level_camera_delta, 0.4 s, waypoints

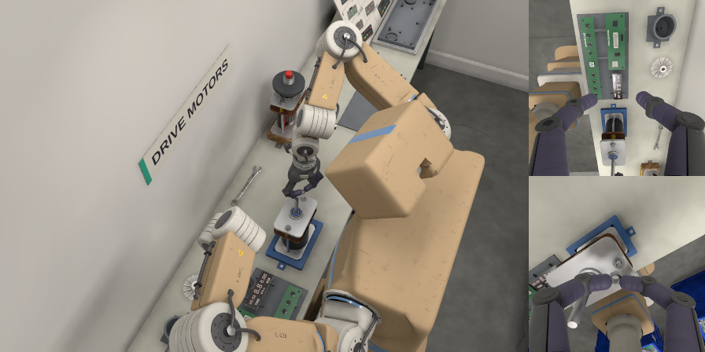R 65 1181 736, 1 100 0, 87 0 49, 7, tips 0 -13 130, 0 10 130. L -113 1072 429, 0 100 0, -90 0 44, 46, tips 0 31 146, 0 -31 146. Base. Camera 1388, -3 83 56, 100 4 0

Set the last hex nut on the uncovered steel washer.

R500502500500500500493t500503498i500496498 L500500500500500500501i500500500 B500500500
